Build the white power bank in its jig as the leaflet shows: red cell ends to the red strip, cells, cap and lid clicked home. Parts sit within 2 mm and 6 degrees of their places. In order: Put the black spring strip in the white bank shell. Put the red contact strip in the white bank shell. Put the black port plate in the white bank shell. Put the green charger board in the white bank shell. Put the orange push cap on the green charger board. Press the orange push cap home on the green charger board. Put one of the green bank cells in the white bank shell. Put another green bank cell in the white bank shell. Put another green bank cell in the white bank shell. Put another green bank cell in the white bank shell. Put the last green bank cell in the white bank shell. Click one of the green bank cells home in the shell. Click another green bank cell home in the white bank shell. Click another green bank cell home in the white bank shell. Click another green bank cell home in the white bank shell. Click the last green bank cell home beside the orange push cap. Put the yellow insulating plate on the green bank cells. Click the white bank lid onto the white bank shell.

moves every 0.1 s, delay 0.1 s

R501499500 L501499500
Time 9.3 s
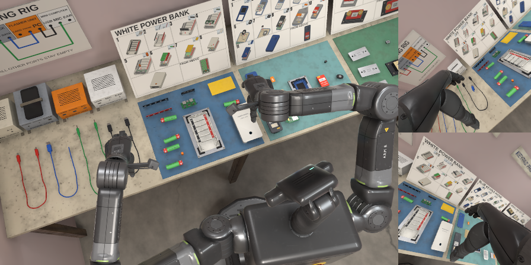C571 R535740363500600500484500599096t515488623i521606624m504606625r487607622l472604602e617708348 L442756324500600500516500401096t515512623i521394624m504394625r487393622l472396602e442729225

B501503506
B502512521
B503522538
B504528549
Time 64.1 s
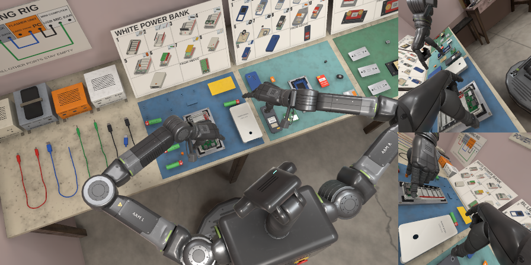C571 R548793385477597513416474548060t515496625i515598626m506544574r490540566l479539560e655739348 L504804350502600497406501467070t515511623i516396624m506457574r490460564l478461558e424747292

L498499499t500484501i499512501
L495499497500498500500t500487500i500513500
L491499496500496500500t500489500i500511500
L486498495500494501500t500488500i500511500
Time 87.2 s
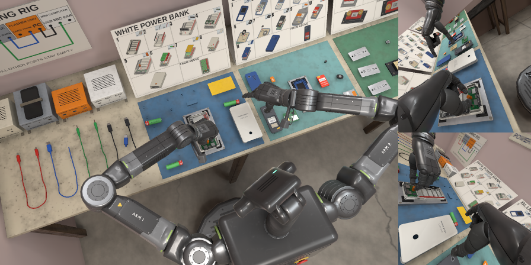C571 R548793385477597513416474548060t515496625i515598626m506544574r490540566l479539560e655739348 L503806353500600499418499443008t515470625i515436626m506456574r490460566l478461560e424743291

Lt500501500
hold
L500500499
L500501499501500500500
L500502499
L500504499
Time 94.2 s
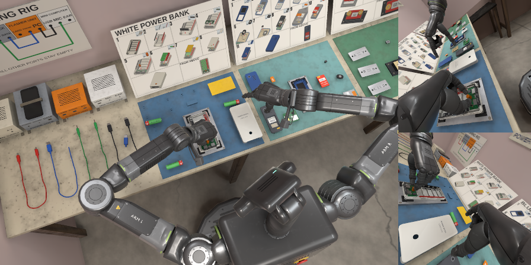C571 R548793385477597513416474548060t515496625i515598626m506544574r490540566l479539560e655739348 L502805352504600502418504443010t515470624i515436626m507455565r490459557l478459551e422744288

L475495482500506501500t500518500i500483499m500501504r500501504l500501503
L464499476500509501500t500519500i500483500m500503505r500500503l501502506
L457500471499511501500t500518500i500483500m500500505r500500502
L454500468499511501500t500518500i500483500r500500502l501501504e487510455
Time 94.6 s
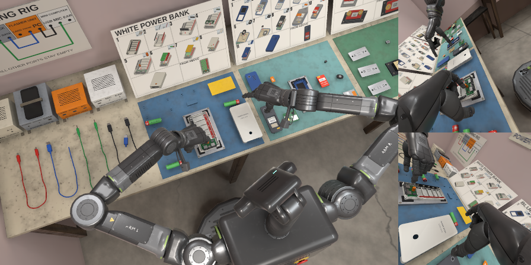C571 R548793385477597513416474548060t515496625i515598626m506544574r490540566l479539560e655739348 L487804342503600501411503455045t515495625i515412625m507457573r490460563l479461558e416748274

L456501469499511502500i500487500r500500502l500500502e490506457
L463503474499510502500r500500502e494505467
L472505481499508501500r500500502
L482506488499505501500r500500502
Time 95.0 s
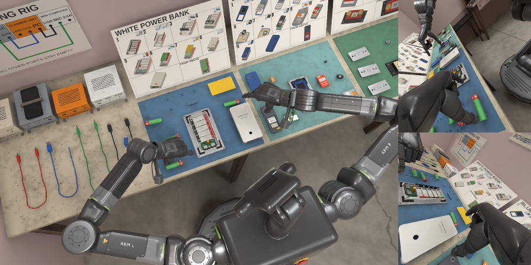C571 R548793385478597513416474548060t515496625i515598626m506544574r490540566l479539560e655739348 L474805333501600501406501465061t515505624i515401625m507456574r490460565l479461559e413750259

L491503493
L497501497
hold
hold
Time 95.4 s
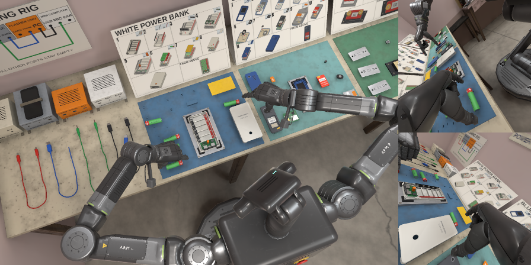C571 R548793385478597513416474548060t515496625i515598626m506544574r490540566l479539560e655739348 L471806331501600500406501467061t515505624i515401625m507456574r490460566l479461559e413751257

hold
L500501499t500495500i500505500
L500504499
L501510499500499501500i500505500
L501514499t500499500i500501500
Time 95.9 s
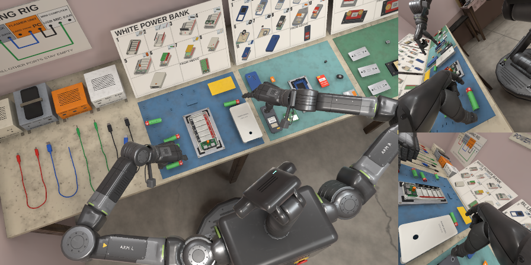C571 R548793385478597513416474548060t515496625i515598626m506544574r490540566l479539560e655739348 L471809331500600500406500467053t515500625i515407625m507456574r490460566l479461559e413752258

L501512499t500494501i500506501m500500499r500500499
L500508499t500498500i500502500m499500500r499500500
L500503499500500500500t500496500i500504500
Lt500492500i500508500m500500498r500499498l500500498
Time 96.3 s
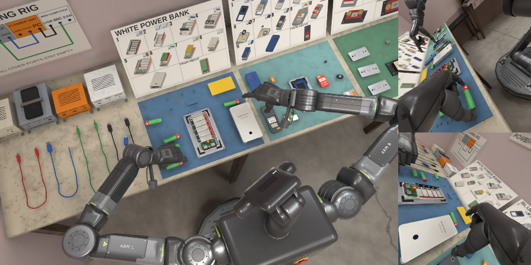C571 R548793385478597513416474548060t515496625i515598626m506544574r490540566l479539560e655739348 L471813331500600500406500466048t515497625i515410626m506456574r490460566l479461559e413753258

Lt500501500i500498500m500500501r501500500l500500501
Ll500500501
hold
Lt500498499i500502499
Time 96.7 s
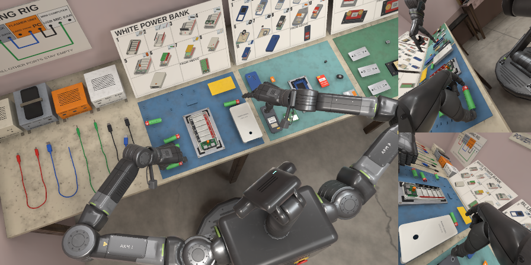C571 R548793385478597513416474548060t515496625i515598626m506544574r490540566l479539560e655739348 L471813331500600500406500466046t515495625i515411625m506456575r491460566l478461560e413753258

Lt500498500
Lt500497500i500504500
Lt500496500i500506500
Li500506500
Li500505500
Li500503500
Lt500492500i501508500m500500498r499499499l501500498
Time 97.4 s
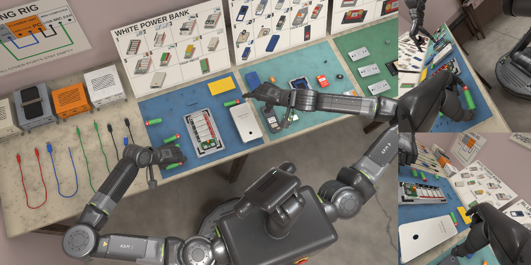C571 R548793385478597513416474548060t515496625i515598626m506544574r490540566l479539560e655739348 L471813331500600500406500466041t515492624i515417625m506456574r490460565l479461559e413753258

Lt500486499i501513499m500500497r500500497
Lt500485499i501514499l501500497
L501498500t501484499i501515499m500500497r500500497
L501496500i501516499m500500497r500500497l501500497
L501491500m500500497
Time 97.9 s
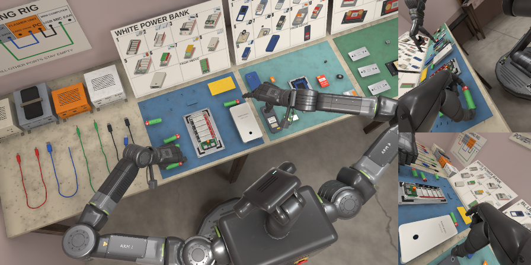C571 R548793385478597513416474548060t515496625i515598626m506544574r490540566l479539560e655739348 L471812331500600500406500466040t515491624i515417625m506456570r490460562l479461556e413753258

L501483500m500500497r500500497l500500498
L504478502m500500497r500500497l500500498
L510476507
L518480514m501500497r499499498l500499498e503487521
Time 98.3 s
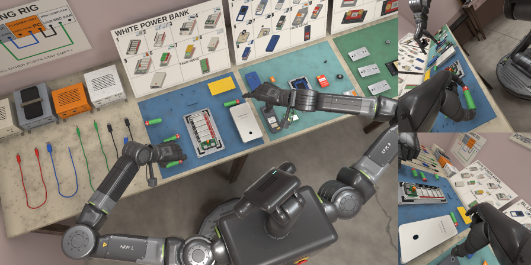C571 R548793385478597513416474548060t515496625i515598626m506544574r490540566l479539560e655739348 L474804333500600500406500466040t515492624i515417626m506456566r491460558l479461553e413751260

L526487522
L533493528m500500497
L539497533m500499498r500499499l500499499
L540499534
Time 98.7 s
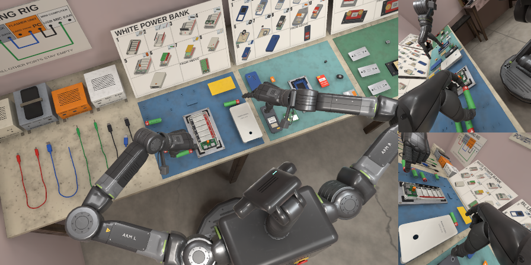C571 R548793385478597513416474548060t515496625i515598626m506544574r490540566l479539560e655739348 L485801344500600499406499466040t515492624i515417626m506456563r490459557l478460552e417747276

L539501533e520494548
L534503528t500484499r500499499l500499499
L527505522
L518505514
